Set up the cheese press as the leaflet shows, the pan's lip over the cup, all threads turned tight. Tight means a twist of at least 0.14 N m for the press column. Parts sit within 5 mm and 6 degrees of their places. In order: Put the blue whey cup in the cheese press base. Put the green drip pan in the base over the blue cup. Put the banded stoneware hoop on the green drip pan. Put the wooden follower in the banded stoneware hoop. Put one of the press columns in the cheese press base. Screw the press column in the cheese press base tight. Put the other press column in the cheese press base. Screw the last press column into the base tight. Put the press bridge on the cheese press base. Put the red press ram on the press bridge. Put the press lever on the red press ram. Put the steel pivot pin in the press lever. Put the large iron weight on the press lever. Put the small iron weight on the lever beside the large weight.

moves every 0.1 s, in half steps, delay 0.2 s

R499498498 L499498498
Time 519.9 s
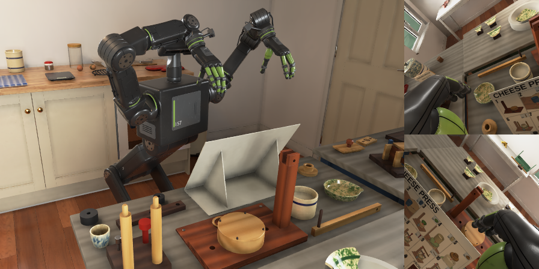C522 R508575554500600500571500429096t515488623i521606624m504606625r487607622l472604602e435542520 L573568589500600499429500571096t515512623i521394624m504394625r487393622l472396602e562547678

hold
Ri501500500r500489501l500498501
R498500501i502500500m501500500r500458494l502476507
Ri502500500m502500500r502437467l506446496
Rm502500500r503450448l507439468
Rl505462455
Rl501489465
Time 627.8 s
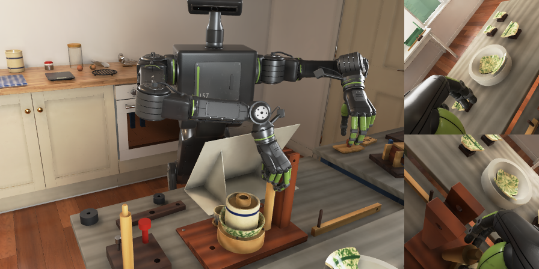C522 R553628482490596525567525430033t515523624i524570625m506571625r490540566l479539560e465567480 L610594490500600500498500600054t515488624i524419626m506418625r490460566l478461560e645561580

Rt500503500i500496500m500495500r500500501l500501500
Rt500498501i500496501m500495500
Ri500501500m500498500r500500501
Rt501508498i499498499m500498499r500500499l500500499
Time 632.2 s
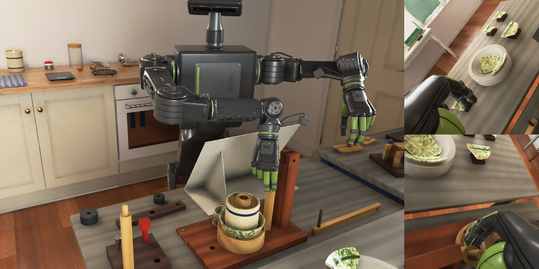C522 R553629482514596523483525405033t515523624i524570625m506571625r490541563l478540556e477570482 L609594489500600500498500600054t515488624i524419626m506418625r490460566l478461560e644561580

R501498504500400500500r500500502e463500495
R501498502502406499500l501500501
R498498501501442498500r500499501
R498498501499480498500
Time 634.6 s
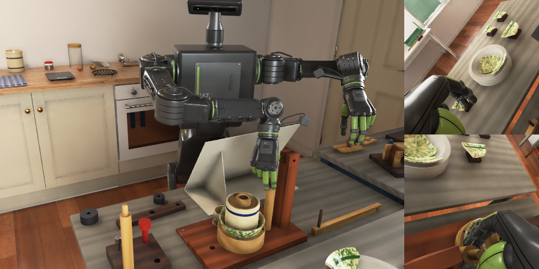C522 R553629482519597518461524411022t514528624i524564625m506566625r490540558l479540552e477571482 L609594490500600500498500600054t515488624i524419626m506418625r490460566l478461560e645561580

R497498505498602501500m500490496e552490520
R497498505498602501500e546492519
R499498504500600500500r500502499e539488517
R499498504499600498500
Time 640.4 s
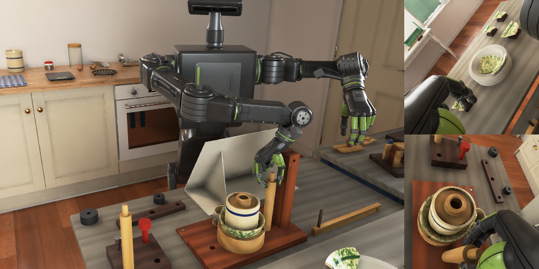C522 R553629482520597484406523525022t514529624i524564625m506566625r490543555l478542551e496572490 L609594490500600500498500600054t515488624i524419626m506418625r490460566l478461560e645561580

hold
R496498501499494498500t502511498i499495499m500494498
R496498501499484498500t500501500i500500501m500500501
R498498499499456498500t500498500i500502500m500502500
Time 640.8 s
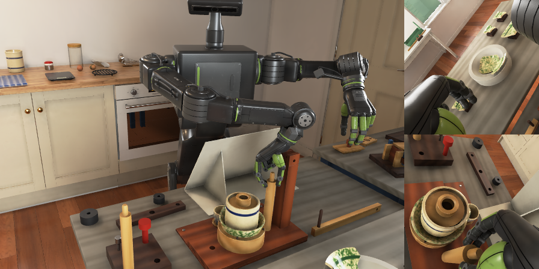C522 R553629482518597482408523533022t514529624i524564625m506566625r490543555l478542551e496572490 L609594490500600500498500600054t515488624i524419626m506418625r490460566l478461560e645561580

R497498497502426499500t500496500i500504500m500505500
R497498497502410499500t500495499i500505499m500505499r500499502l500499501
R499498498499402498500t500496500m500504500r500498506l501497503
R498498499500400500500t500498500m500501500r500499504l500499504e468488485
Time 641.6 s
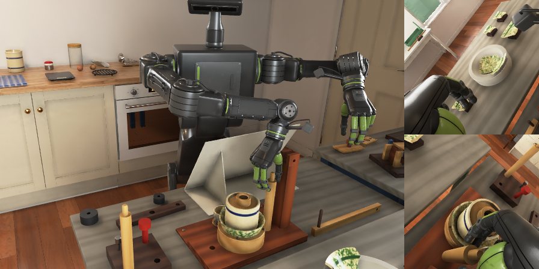C522 R553629482524597509428524435035t515522624i524571625m506572625r490541561l478540555e486567485 L609594490500600500498500600054t515488624i524419626m506418625r490460566l478461560e644561580

R502498499502400499500r500500502
R502498499502400499500
R500498500500398500500
R499498502500398500500
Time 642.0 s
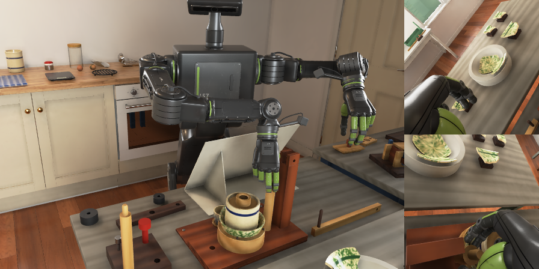C522 R553630482511596524493525403034t515523624i524571625m506571625r490540565l479539559e474570481 L609594489500600500498500600054t515488624i524419626m506418625r490460566l478461560e645561580

R501498502501406498500
R501498502501442498500
hold
hold
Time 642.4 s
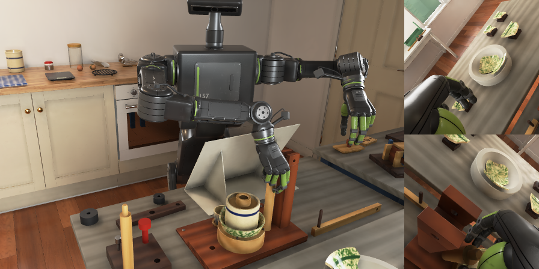C522 R553629482491596525564525428034t515523624i524571625m506571625r490540566l479539560e465569480 L609594490500600500498500600054t515488624i524419626m506418625r490460566l478461560e645561580

hold
R496498501t500505500i500495500m500495500
hold
Rt500505500i500495500m500495500
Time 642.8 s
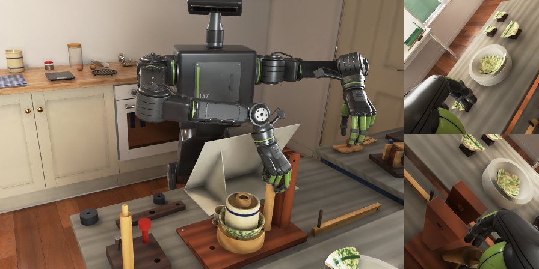C522 R553629482491596525567525430033t515523624i524571625m506571625r490540566l479539560e465569480 L610594490500600500498500600054t515488624i524419626m506418625r490460566l478461560e645561580

Rt500499500i500495500m500495500
Rt500501500i500497500m500499500
Rt501515496i499494498m500494497r500500499l500500499
Rt503529490i498489496m500488494r500500497l500500497
Rt504537484i497484494m499484492l501500497
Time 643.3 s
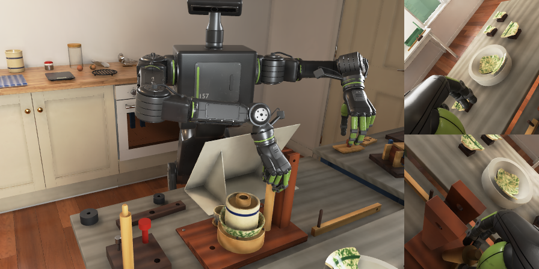C522 R553629482491596525567525430025t515525625i524565626m506566626r490540566l479539559e465569480 L610594489500600500498500600054t515488624i524419626m506418625r490460566l478461560e645561580

R496496501500520500500m499483493r500500497
R496496501500556500500t505535485i497484494m499482492r500500497l501501497e520504502
R496498501499580502500
R494498502501588502500r500500497l500500498
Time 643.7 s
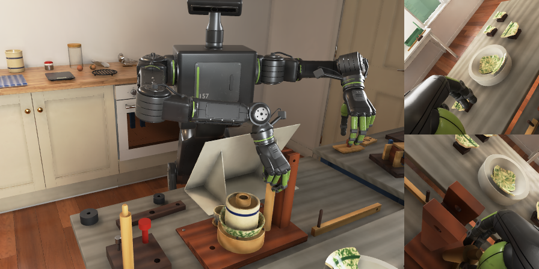C522 R553629482494596526558525422022t514529624i523564625m505566625r490540563l479539556e465569480 L609594490500600500498500600054t515488624i524419626m506418625r490460566l478461560e645561580

R494496502500590500500r500500497l500500498
R494496502500590500500t505533486l500500498
R494496502500590500500
R495496504501590502500t505532487i499485495m501483493r500501498l500501499
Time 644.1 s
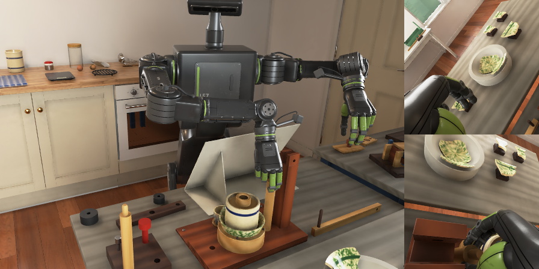C522 R553630482511597524498524403021t514529624i523564625m505566625r490540559l479540553e472570481 L610594490500600500498500600054t515488624i524419626m506418625r490460566l478461560e644561580

R497496503501580502500e547522517
R497496503500560500500l500501499
R497496503499548498500t505531488r499501499l500501499
R499496502499544498500t506530489i497487496m499483493e523492508
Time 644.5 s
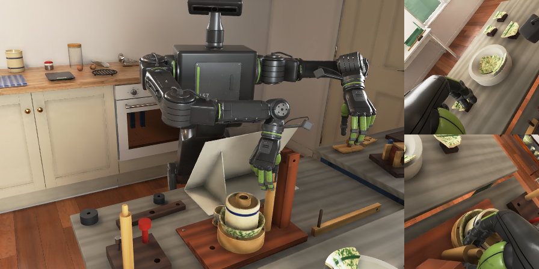C522 R553630482522597513441524423021t513529624i524564625m507566626r490541557l479541552e482573484 L610594490500600500498500600054t515488624i524419626m506418625r490460566l478461560e645561580

R499496502500542500500t506529489m499484493r500502499
R497496503500542500500t506528490
R497498503501544498500t506527490i498487496e519494507
R496498501499544498500t506526490m499485493e521480506
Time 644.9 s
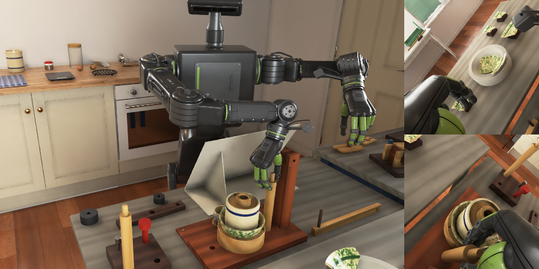C522 R553630482525597503417523450022t513529624i524564625m507566626r490542556l478541551e488574486 L609594490500600500498500600054t515488624i524419626m506418625r490460566l478461560e644561580

R499496502500542500500i498488496r499501500
R499496502500542500500
R497498503499542498500e512500507
R497498503499544498500t508526490m499484493e514488506
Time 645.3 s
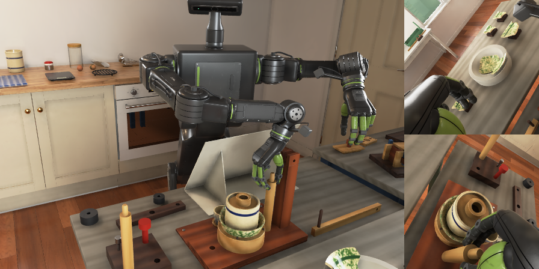C522 R553630482525597496406523476021t513529624i524564625m506567626r490543556l478541551e491572488 L609594490500600500498500600054t515488624i524419626m506418625r490460566l478461560e644561580

R497496503500544500500
R497496505500544500500t510528490i497488496m499483493
R497498505499544498500
R497498505501544498500
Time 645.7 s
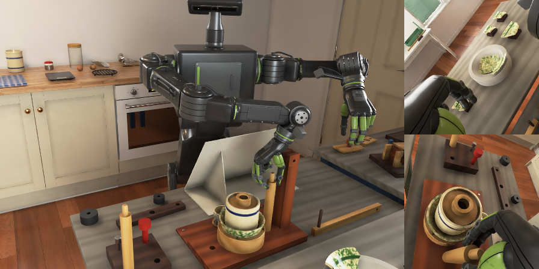C522 R553630482522597488403523507021t511529624i524563625m506567625r490543556l478541551e494571489 L609594489500600500498500600054t515488624i524419626m506418625r490460566l478461560e645561580

R497498505502534499500t512528490e510500505
hold
R497496503499504498500t514528490m499484493
hold
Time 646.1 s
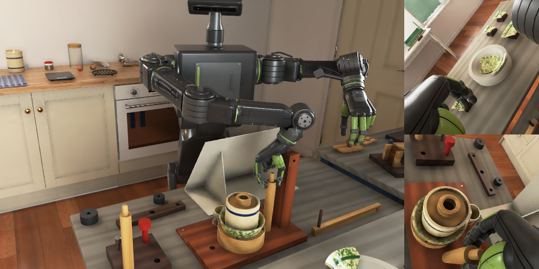C522 R553630482518597482408523533021t510529624i524563625m507566625r490543556l478541551e496572490 L609594489500600500498500600054t515488624i524419626m506418625r490460566l478461560e644561580

hold
R498498501499496498500t507514496i499494498m499492497
R498498501499484498500t499500500i500499500m499500500
R498496499501452498500t500498500i500502500m500502500
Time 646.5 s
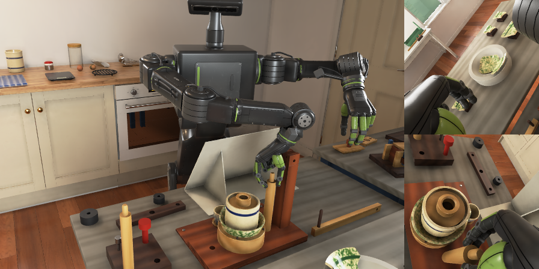C522 R553630482518597482408523532021t511529624i524563625m507566625r490543556l478541551e496572490 L609594490500600500498500600054t515488624i524419626m506418625r490460566l478461560e644561580

R498498499501418498500t500496500i500504500m501505500
R497498497500400500500t501495500i500506500m501506500r500499502l500499501
R497498497500392500500t502496500i500506500r500498505l501497503
R499496496502390499500t503498500i500503500m499500500r500499504l501498505e459494481
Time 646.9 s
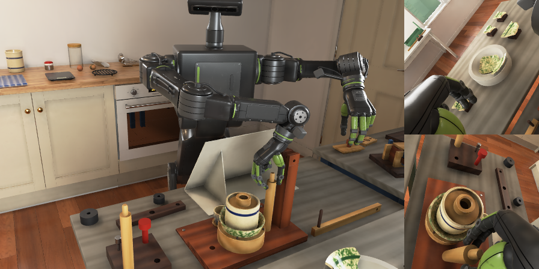C522 R553630482525597493404524490028t511525624i524567625m507570625r490543556l478541551e493570488 L609594490500600500498500600054t515488624i524419626m506418625r490460566l478461560e644561580

R499498498502396499500r501497504e453524483
R498498501500436500500r500498504l500500502
Rt501500500l500500502
R499498502500498500500r500500502
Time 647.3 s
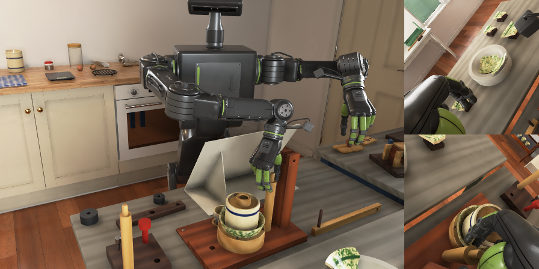C522 R553630482523597513438524425034t514522624i524571625m506571625r490540562l479539556e484569484 L609594490500600500498500600054t515488624i524419626m506418625r490460566l478461560e645561580

Rr500500502l501500502
Rt500505500i500495500m500495500r500501502l501500503
Rt500510500
Rt500506500i500495500m500495500
